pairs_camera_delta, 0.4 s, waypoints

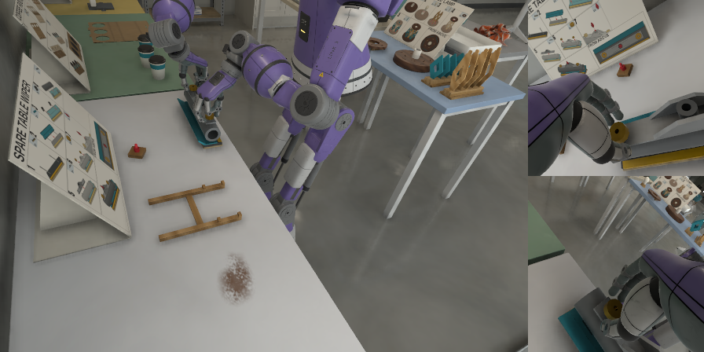R -237 -301 1136, -11 75 65, 65 -44 62, 34, tips 15 22 124, 23 72 126, 6 71 125, -10 40 66. L -164 -183 1018, -12 74 67, 76 -36 54, 35, tips 15 -22 125, 23 -71 126, 6 -72 125, -10 -40 66. Base. Camera 1428, 11 -74 -66

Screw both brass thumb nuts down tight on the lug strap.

R: position x=+0 y=+0 z=+0 rotation rx=+0.4 ry=-0.7 rz=-0.2 grip=-6 thumb thumb_x=+0 thumb_y=+4 thumb_z=+1 index index_x=+0 index_y=-6 index_z=+0 middle middle_x=+0 middle_y=-5 middle_z=+0 ring ring_x=+0 ring_y=+0 ring_z=-1 | L: position x=+1 y=+1 z=+0 rotation rx=-0.4 ry=-0.2 rz=-1.0 grip=-8 thumb thumb_x=+0 thumb_y=-5 thumb_z=+0 index index_x=+0 index_y=+6 index_z=+0 middle middle_x=+0 middle_y=+4 middle_z=+0 ring ring_x=+0 ring_y=+0 ring_z=+0 | base forward=-1 left=+0 turn_left=+0.0
